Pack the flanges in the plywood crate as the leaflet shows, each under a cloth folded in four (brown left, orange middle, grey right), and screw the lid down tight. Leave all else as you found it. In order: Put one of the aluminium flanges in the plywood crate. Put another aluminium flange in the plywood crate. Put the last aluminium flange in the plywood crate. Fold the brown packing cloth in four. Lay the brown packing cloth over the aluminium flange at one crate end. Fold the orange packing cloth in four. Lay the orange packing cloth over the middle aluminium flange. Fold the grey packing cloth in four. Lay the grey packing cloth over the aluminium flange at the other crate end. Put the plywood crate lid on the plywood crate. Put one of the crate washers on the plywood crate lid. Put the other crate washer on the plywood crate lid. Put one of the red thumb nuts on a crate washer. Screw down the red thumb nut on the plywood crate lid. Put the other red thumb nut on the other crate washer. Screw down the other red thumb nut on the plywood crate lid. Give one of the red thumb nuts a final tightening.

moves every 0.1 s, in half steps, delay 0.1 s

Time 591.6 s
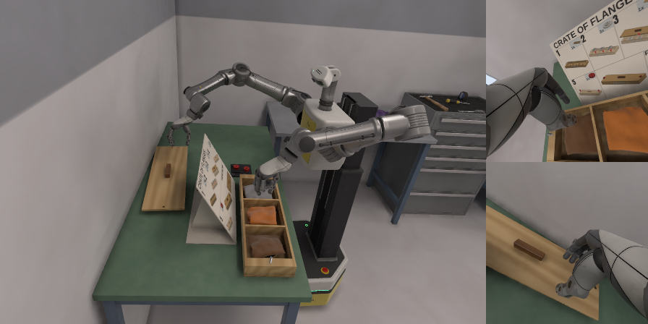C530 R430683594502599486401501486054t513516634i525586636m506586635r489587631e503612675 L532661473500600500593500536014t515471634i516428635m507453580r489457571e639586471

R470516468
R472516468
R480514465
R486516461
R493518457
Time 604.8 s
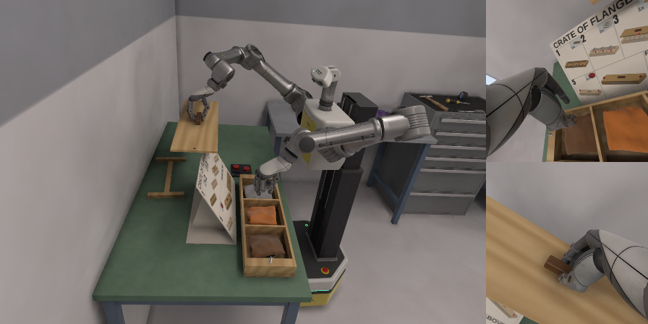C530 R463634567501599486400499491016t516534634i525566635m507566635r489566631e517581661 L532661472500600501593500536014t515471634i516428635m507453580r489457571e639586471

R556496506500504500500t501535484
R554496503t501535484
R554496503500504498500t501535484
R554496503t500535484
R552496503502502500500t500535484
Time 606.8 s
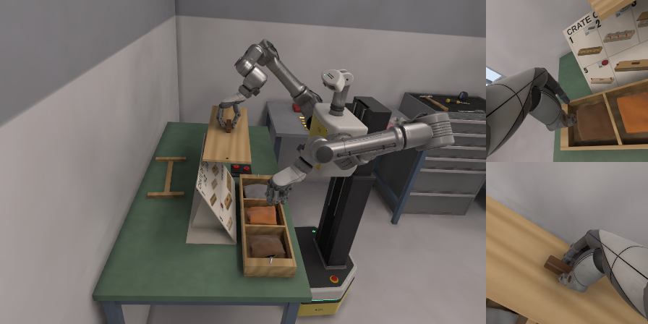C530 R498634548500599486400500495016t516534634i525566635m507566635r489566631e536574643 L545661453500600500593500536014t515471634i516428635m507453580r489457571e653586451

R502496502t500535484 B469557499
Rt500535484 B468560499
Rt500535484 B468560500
Rt500535484 B468559500
Rt500535484 B469557500
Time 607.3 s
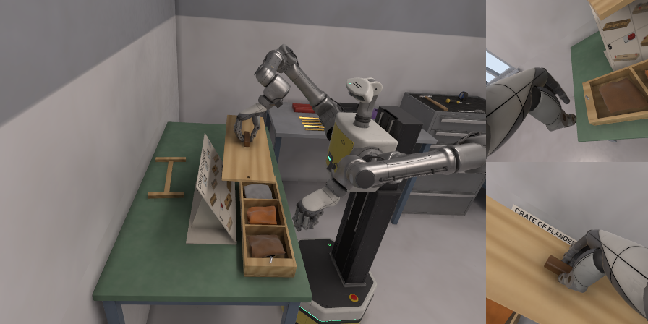C530 R518635518500599486400500496016t516534634i525566635m507566635r489566631e557574613 L566661423500600501593500536014t515471634i516428635m507453580r489457571e672586422

Rt500535484 B471554500
Rt500535484 B474549500
Rt500535484 B477543500
Rt500535484 B481535500
Rt500535484 B486527500
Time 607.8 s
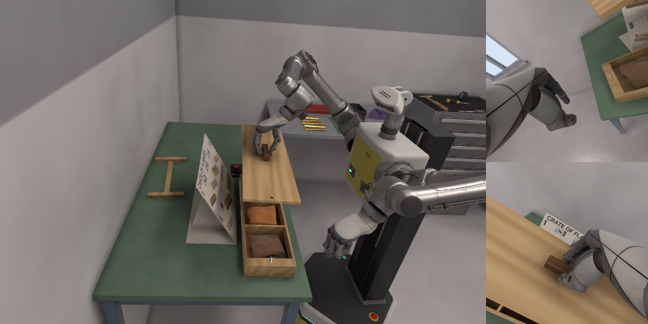C530 R534635495500599487400500496016t516534634i525566635m507566635r489566631e573574590 L582661400500600501593500536014t515471634i516428635m507453580r489457571e688586398

Rt500535484 B490518500
Rt499535484 B495509500
Rt499535484
Rt499535484
Rt499535484
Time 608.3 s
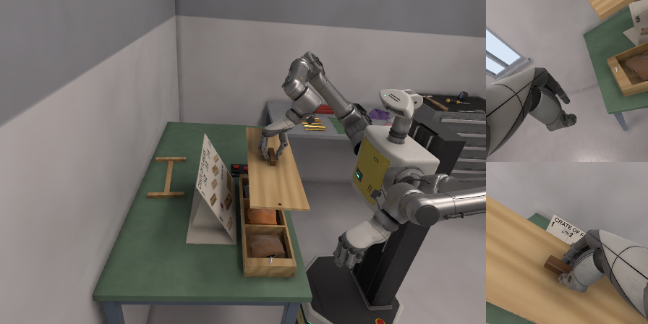C530 R536635492500599486400500496016t516534634i525566635m507566635r489566631e576574586 L584661396500600500594500535014t515471634i516428635m507453580r489457571e691586394

Rt499535484
Rt499535484
Rt499535484
Rt499535484
Rt499535484
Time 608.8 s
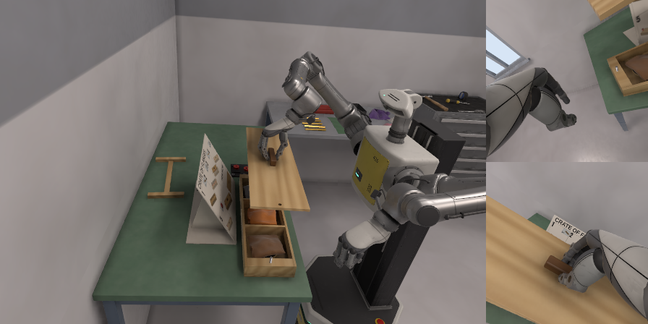C530 R537635491500599486400500496016t516534634i525566635m507566635r489566631e576574585 L584661395500600500593500536014t515471634i516428635m507453580r489457571e691586394

Rt499535484
Rt499535484
R504498502t499535484 L498502500
R504506502t499535484 L490506499500502500500
R502516504t499535484 L480514497500506500500
R500524504t499535484 L470522494500508500500
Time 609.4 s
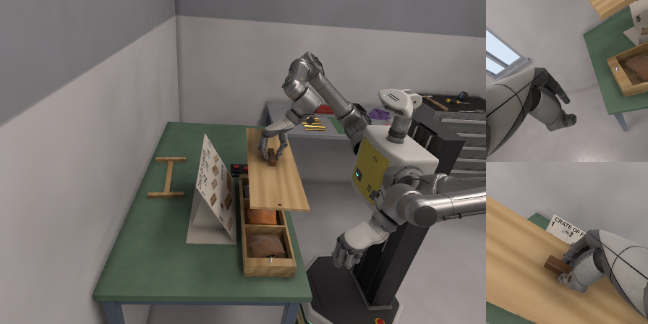C530 R537636491500599486400500496016t516534634i525566635m507566635r489566631e575574585 L583662395500600501594500534014t515471634i516428635m507453580r489457571e688588391

R500528504t499535484 L462526494500508500500
R502532504t499535484 L460528494498508500500
R504532504t499535484 L460528492498508502500
R504532506t499535484 L462528494500508502500
R504532506t499535484 L462526494500508502500
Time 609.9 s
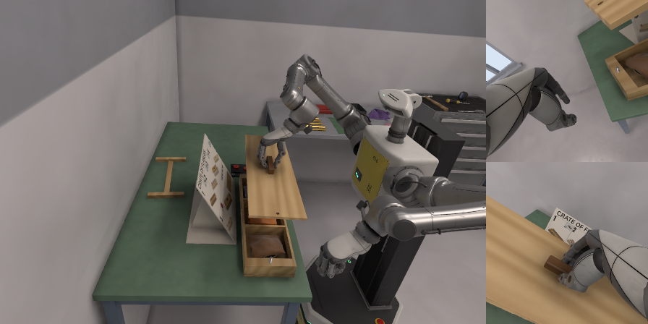C530 R536646491500599486400500496016t516534634i525566635m507566635r489566631e572577585 L572670393500600501596500527014t515471634i516428635m507453580r489457571e677597381

R502532504t499535484 L460528492498508502500
R502532504t499535484 L458528493498508500500
R502532504t499535484 L458528495500508500500
R502530504t499535484e493510490 L458526495500510502500
R502528504t499535484e493510490 L458524497498510502500
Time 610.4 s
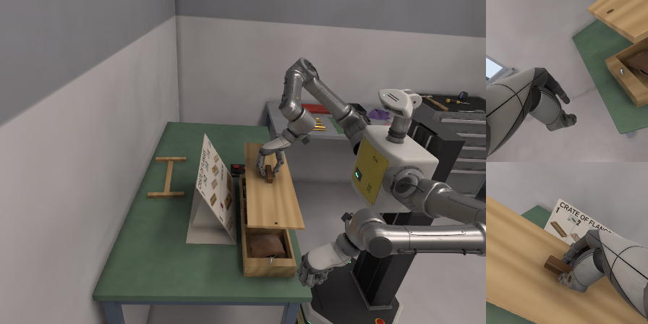C530 R536656492500599486400500496016t516534634i525566635m507566635r489566631e570581584 L560678390501600501598499519014t515471634i516428635m507453580r489457571e666611373

R504528504t499535484e491512491 L458522499498510502500
R502528506t499535484e489514491 L456522499498510502500
R502528506t498535484e489514491 L456524499500510500500
R502528504t498535484e489514489 L456524501500510500500
R502528504t498535484e491514489 L458522501500510502500
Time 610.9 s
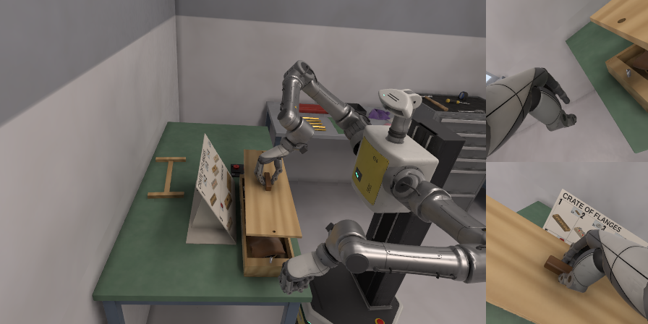C530 R536665492500599486400500496016t516534634i525566635m507566635r489566631e567583582 L547685389501600501600499510014t515471634i516428635m507453580r489457571e654627368

R502526504t498535484 L460520500498510502500
R504520504t498535484 L468516500498508502500
R504512504t498535484 L476512501500506502500
R502504504t498535484 L488504501
Rt498535484
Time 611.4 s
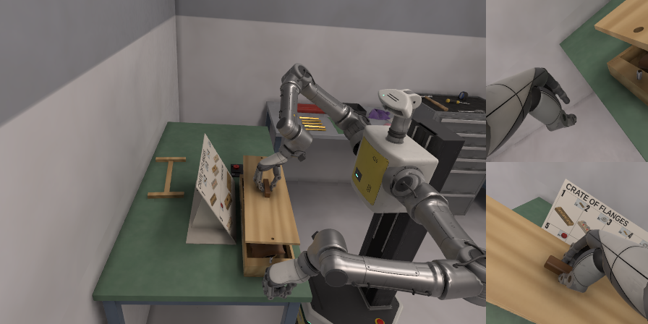C530 R536672493500599486400500496016t516534634i525566635m507566635r489566631e566586581 L538691389500600500600500502014t515471634i516428635m507453580r489457571e647635368

Rt498535484
R504494502t498535484
Rt498535484
Rt498535484
Rt498535484
Rt498535484
Rt498535484
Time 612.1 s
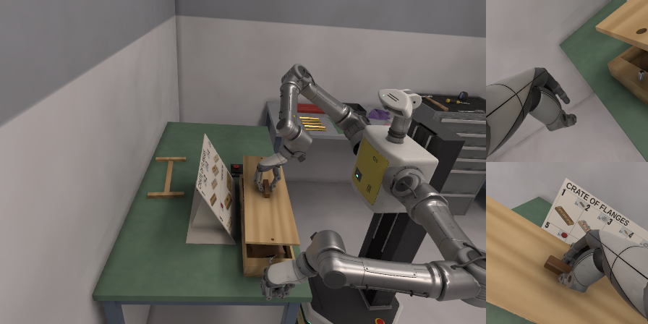C530 R536672493500599486400500496016t516534634i525566635m507566635r489566631e566586581 L538691389500600500600500502014t515471634i516428635m507453580r489457571e647635368

Rt498535484
Rt498535484
R502496502t498535484
R502500502t498535484
R502504502t498535484
R502506502t498535484
R502506502t498535484
R504506502t498535484
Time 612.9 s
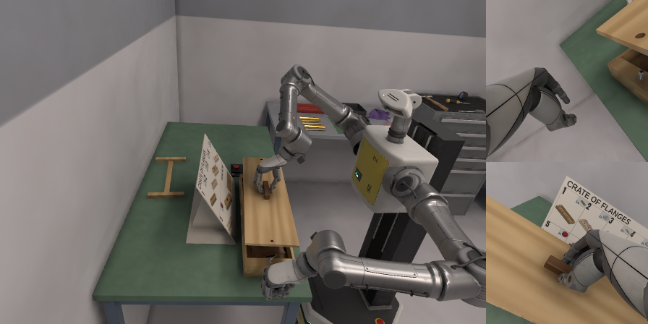C530 R536674493500599486400500496016t516534634i525566635m507566635r489566631e565587580 L538691389500600500600500502014t515471634i516428635m507453580r489457571e647635368

R504506502502498500500t498535484
R502506502t498535484
R502506502t498535484
R502506502t498535484
R502506502t497535484
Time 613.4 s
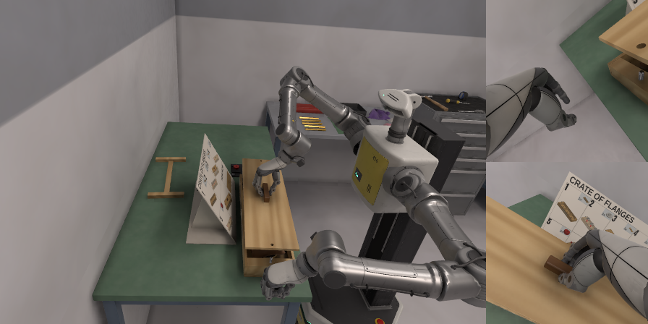C530 R536677493501599487400500495016t516534634i525566635m507566635r489566631e564588579 L538691389500600500600500502014t515471634i516428635m507453580r489457571e647635368

R502506502t497535484
R504506502t497535484
R504506502500498500500t497535484
R502508504t497535484
R500508504t497535484
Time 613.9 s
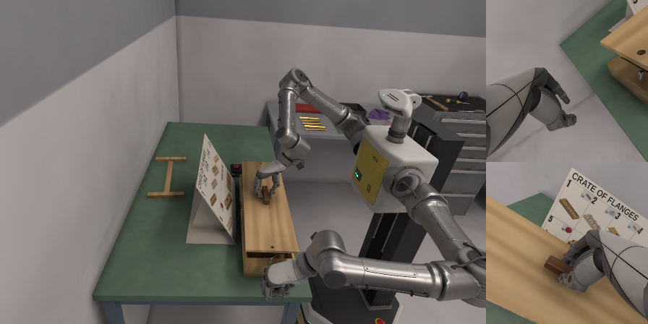C530 R536680492501599487400500494016t516534634i525566635m507566635r489566631e563590578 L538691389500600500600500502014t515471634i516428635m507453580r489457571e647635368

R502506502t497535484
R502506502t497535484
R502506502502500500500t497535484
R502506502t497535484
R502506502t497535484
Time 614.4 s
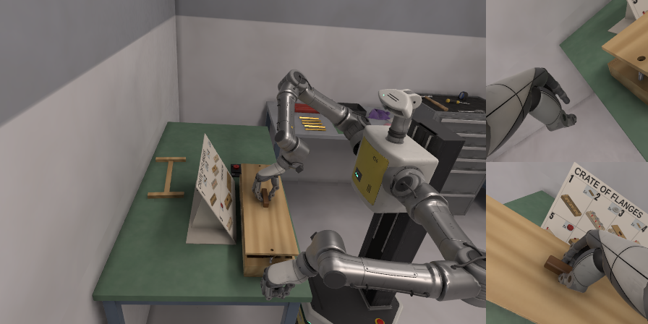C530 R536684492501599488400500494016t516534634i525566635m507566635r489566631e562592577 L538691389500600500600500502014t515471634i516428635m507453580r489457571e647635368

R502506502500498500500t497535484
R502506502t497535484
R504506502t497535484
R504504502t497535484
R502500502t497535484
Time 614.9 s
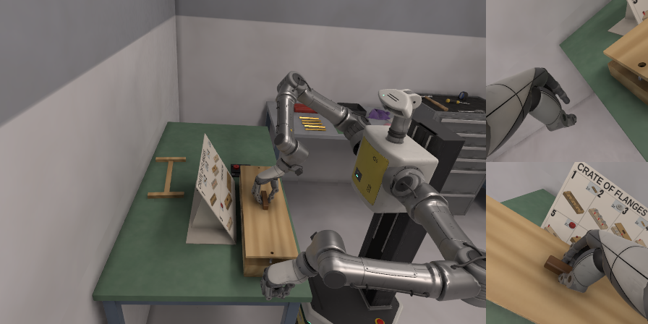C530 R536686492501599488400501493016t516534634i525566635m507566635r489566631e561593577 L538691389500600500600500502014t515471634i516428635m507453580r489457571e647635368

Rt497535484
Rt497535484
Rt497535484
Rt497535484
Rt497535484
Rt497535484
Rt497535484
Rt497535484
Rt497535484
R504496504t497535484
R504498504t497535484
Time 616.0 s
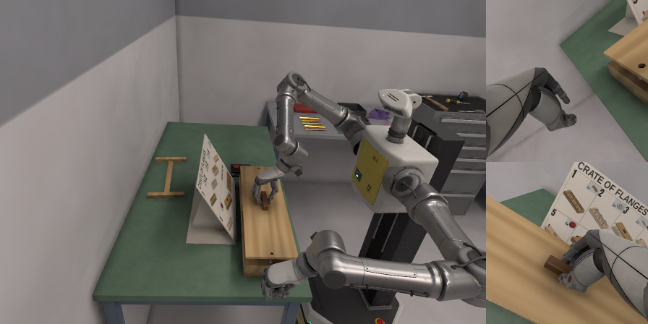C530 R536687492501599488400501493016t516534634i525566635m507566635r489566631e561594577 L538691389500600500600500502014t515471634i516428635m507453580r489457571e647635368

R502500502t496535484
Rt496535484
R502498502t496535484
R502498504t496535484
R502500504t496535484
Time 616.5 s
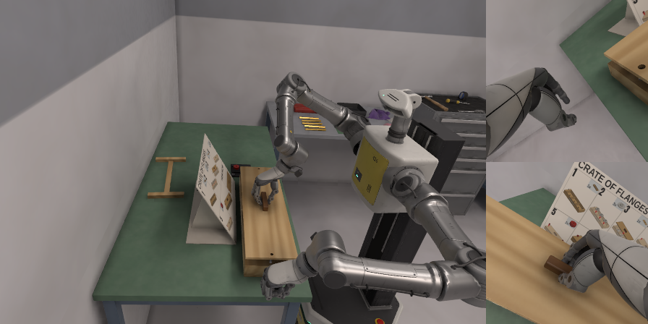C530 R536688492501599488400501493016t516534634i525566635m507566635r489566631e561594576 L538691389500600500600500502014t515471634i516428635m507453580r489457571e647635368

R502500502t496535484
R504500502t496535484
R504498502t496535484
R502498502t496535484
R502498502t496535484
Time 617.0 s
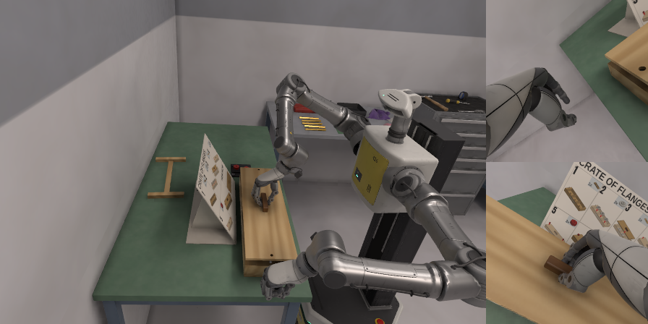C530 R536689493501599488400501493016t516534634i525566635m507566635r489566631e561595576 L538691389500600500600500502014t515471634i516428635m507453580r489457571e647635368

R502500504t496535484
Rt496535484
R502498502t496535484
R502500502t496535484
Rt496535484
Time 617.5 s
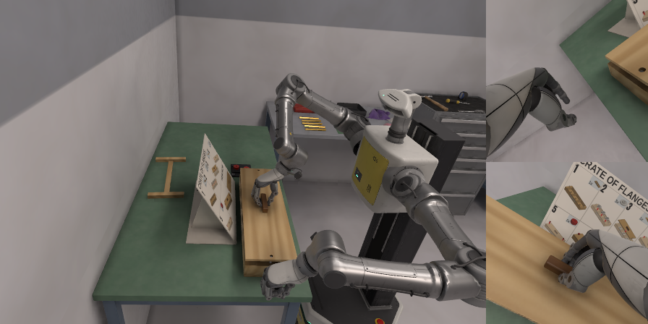C530 R536690493501599488400501493016t516534634i525566635m507566635r489566631e560596576 L538691389500600500600500502014t515471634i516428635m507453580r489457571e647635368

R504500502t496535484
Rt496535484i498481492
R502500502t496535484
Rt496535484
R502500502t496535484
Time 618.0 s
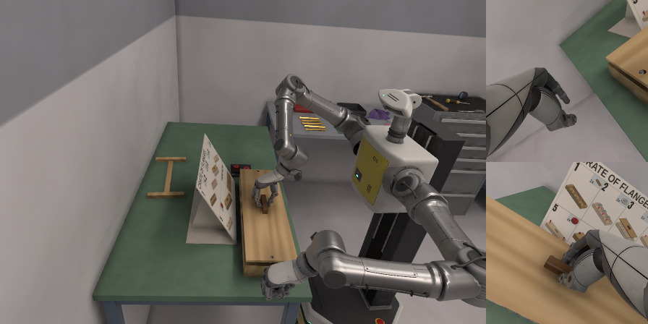C530 R536691493501599488400501493016t516534634i526566635m507566635r489566631e560596575 L538691389500600500600500502014t515471634i516428635m507453580r489457571e647635368

R502500502t496535484i496482493
Rt496535484
R504498502t496535484
Rt496535484i497481492
Rt496535484
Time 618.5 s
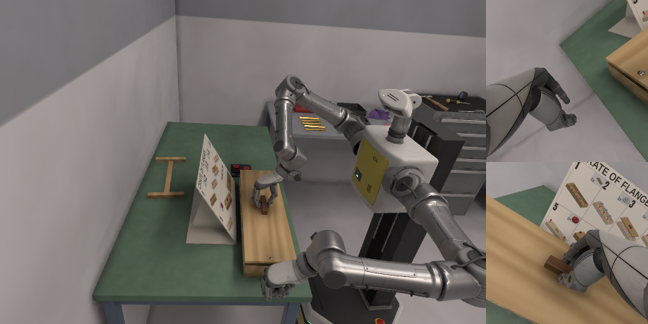C530 R536692492501599488400501493016t516534634i525566635m507566635r489566631e560597575 L538691389500600500600500502014t515471634i516428635m507453580r489457571e647635368

Rt496535484
Rt496535484i498480492
Rt496535484
Rt496535484
Rt496535484i497481492
Rt496535484
Rt496535484
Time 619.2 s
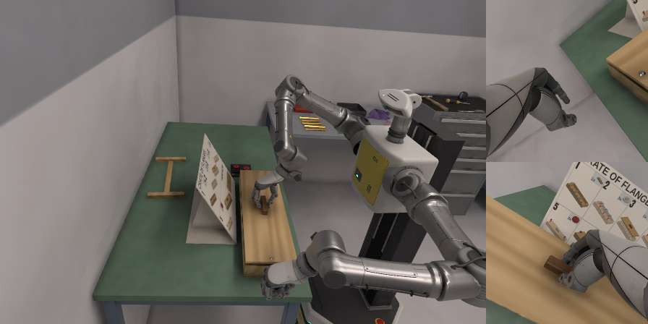C530 R536692492501599488400501493016t516534634i524566635m507566635r489566631e560597575 L538691389500600500600500502014t515471634i516428635m507453580r489457571e647635368

R502496504t495535484i498480492
R502498504t495535484
R502500502t495535484e500500492
R502500502t495535484
R502500502t495535484i498481492
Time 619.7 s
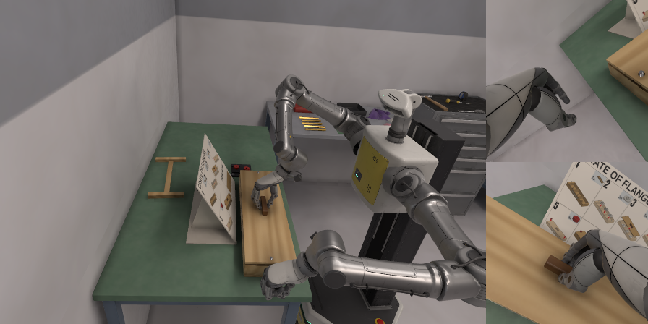C530 R536693493501599488400501493016t516534634i525566635m507566635r489566631e560597574 L538691389500600500600500502014t515471634i516428635m507453580r489457571e647635368

R502500502t495535484
R502500502t495535484
R502500502t495535484
R504500504t495535484
R502500504t495535484
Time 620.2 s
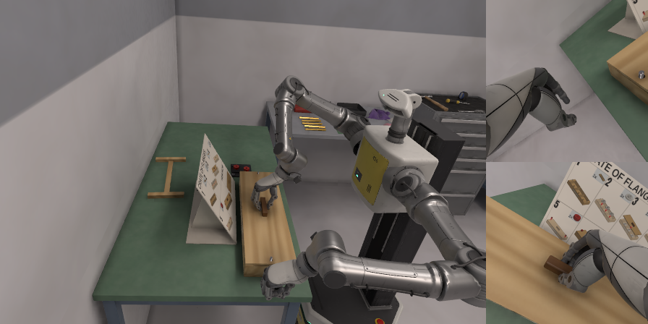C530 R536695493501599488400501493016t516534634i526566635m507566635r489566631e559597574 L538691389500600500600500502014t515471634i516428635m507453580r489457571e647635368

R502500502t495535484
R502500502t495535484
R502500502t495535484
R502500502t495535484
R502502502t495535484
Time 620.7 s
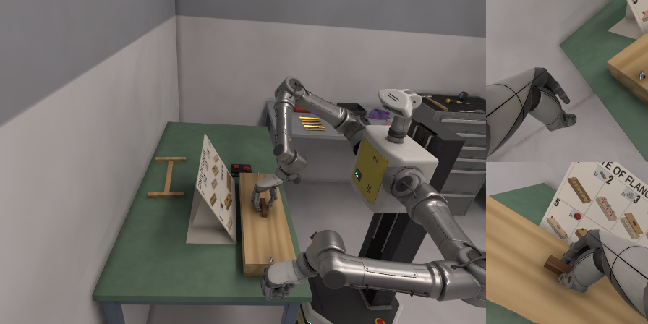C530 R536696493501599488400500493016t516534634i526566635m507566634r489566631e559598574 L538691389500600500600500502014t515471634i516428635m507453580r489457571e647635368

R502504502t495535484
R502496502t495535484
Rt495535484
Rt495535484
Rt495536484
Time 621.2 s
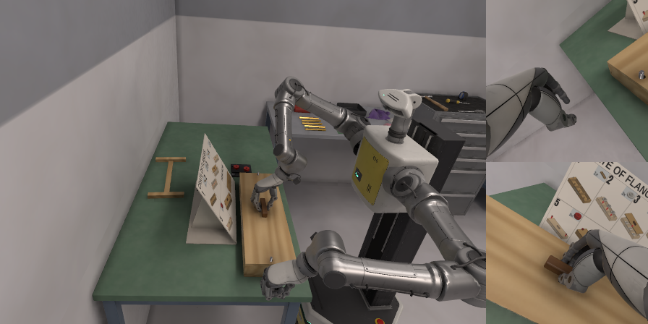C530 R536696493501599488400501493016t516534633i526565635m507566634r489566631e559598574 L538691389500600500600500502014t515471634i516428635m507453580r489457571e647635368

Rt495535484
Rt495535484
R502498502t496530488i497484494m499491496r500496499
Rt497513496i499493498m500496499r500498500
Rt500499500i500501500m501500500r500501500
Rm500501500
R504500502i500501500
Rt500500499m500501500r500501500
Rt500499500i500502500m500502500r500503500
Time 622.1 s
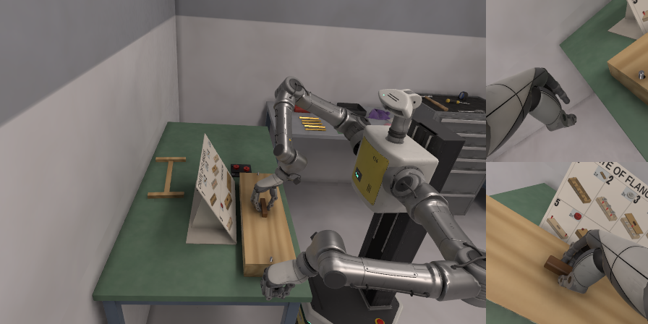C530 R536696493501599488400500493020t515531634i526568635m507568635r489567632e559598574 L538691389500600500600500502014t515471634i516428635m507453580r489457571e647635368

Rt499494500i500506500m500507500r500506499
Rt499492501i500511500m500512500r500511500
Rt498490500i499512500m500516500r500512500
Rt499491500i499510500m499517500r500511500
Rm499514500
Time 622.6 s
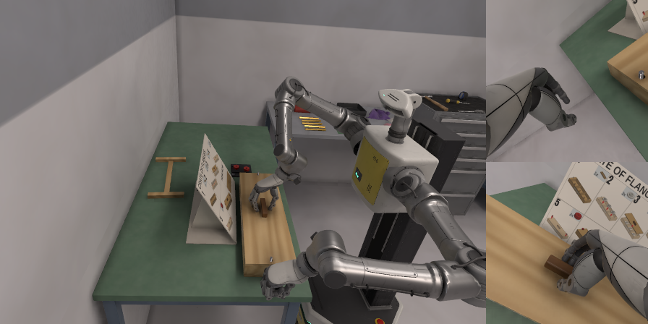C530 R536696493501599488400500493045t514521634i525581635m507584634r489581631e559598574 L538691389500600500600500502014t515471634i516428635m507453580r489457571e647635368

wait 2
Rm500501501
Rm500499501
Rm500497501
Rm500496501
Rm501495501
Rm501494500
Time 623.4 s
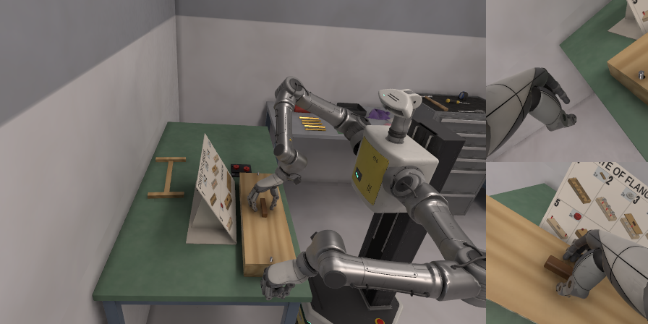C530 R536696493501599488400500493052t513517634i525584635m506589635r489584631e559598574 L538691389500600500600500502014t515471634i516428635m507453580r489457571e647635368

Rm501494500
Rm500495500
hold
Rm499497500
hold
R502500502
R502490502
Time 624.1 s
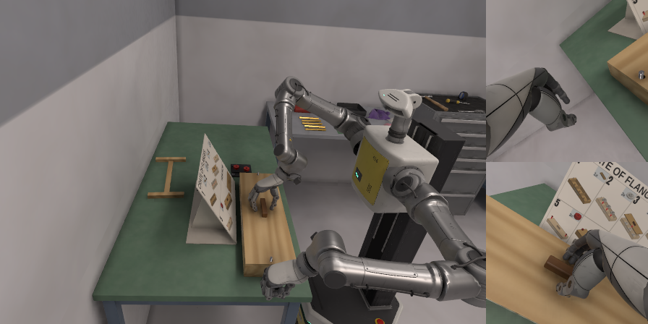C530 R536696493501599488400500493049t513517634i525584635m506583635r489584631e559598574 L538691389500600500600500502014t515471634i516428635m507453580r489457571e647635368

R502478504
R501464508m500501500
R499456516
R496460532m500502500
R493470546502500500500
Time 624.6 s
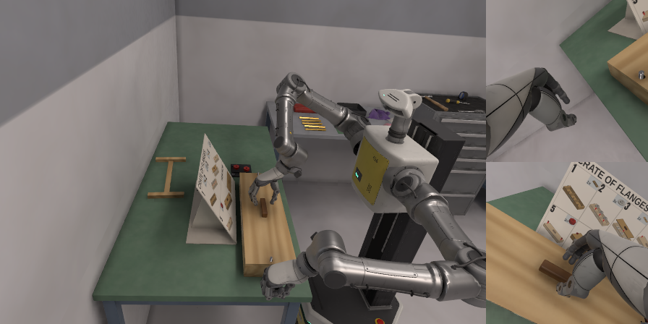C530 R535687496501599488400500493049t513517634i525584635m506583635r489584631e561593580 L538691389500600500600500502014t515471634i516428635m507453580r489457571e647635368

R490482558504502498500
R488490565
R488494571504502500500
R488492571e513492553
R490492569504500500500
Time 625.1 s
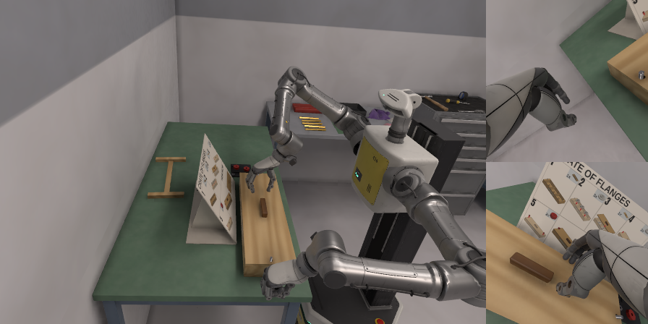C530 R532684513501600491400501494050t513517634i525584635m506584635r489584631e564591595 L538691389500600500600500502014t515471634i516428635m507453580r489457571e647635368

R490492569504500500500
R488494571504502500500
R488494571504502500500
R490494567504502500500
R490492564504502500500
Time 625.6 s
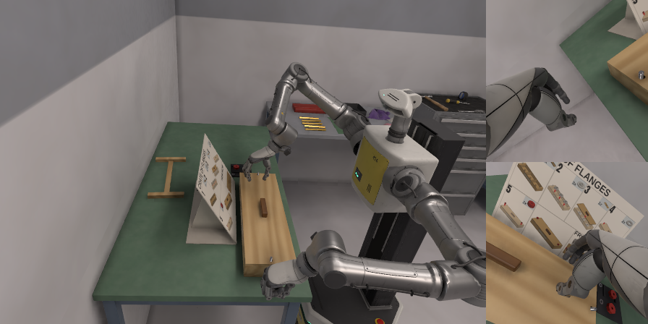C530 R528683532501600494400500495050t513518634i525584635m506584635r489584631e570590611 L538691389500600500600500502014t515471634i516428635m507453580r489457571e647635368

R493494552e518498533
R496496538502500500500
R499496520502500500500
R500498508
hold
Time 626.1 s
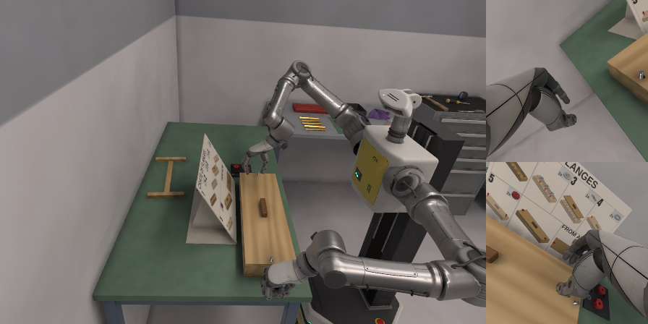C530 R527682540501600496400500496050t513518634i525584635m506584635r489584631e573590617 L538691389500600500600500502014t515471634i516428635m507453580r489457571e647635367

hold
hold
Rt499498501i499503501m500497499
Rt498491502i497512502m499483490r499488496
Rt497481501i495518501m499469472r499471482
Rt496477499i494522499m500468454r500460456
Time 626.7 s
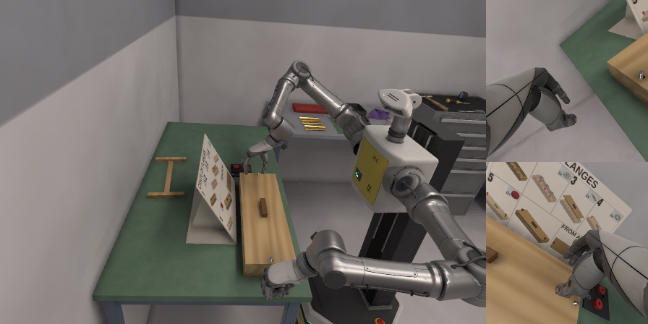C530 R527682540501600496400500496056t511508636i522595637m507565623r488570625e573590617 L538691389500600500600500502014t515471634i516428635m507453580r489457571e647635368

Rt497482498i496516498m500481460r500473449
Ri496510498m501495475r501490462
Ri497503499m501499491r501500484
Rm501500496r501500495
R502498504t500503500i499499500
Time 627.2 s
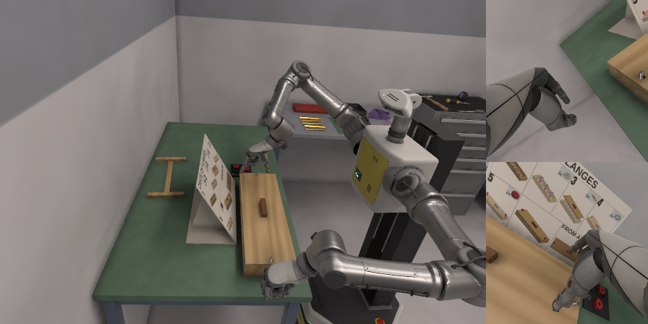C530 R527682540501600496400500496072t509490633i516612634m506547581r489543573e573590617 L538691389500600500600500502014t515471634i516428635m507453580r489457571e647635368

R501500510t501506501i500495501
R499500518t501509501i500492501
R496500530t502510500i500490500
R493502542502500500500t502511500i500490500
R493504548t502510497i500490498
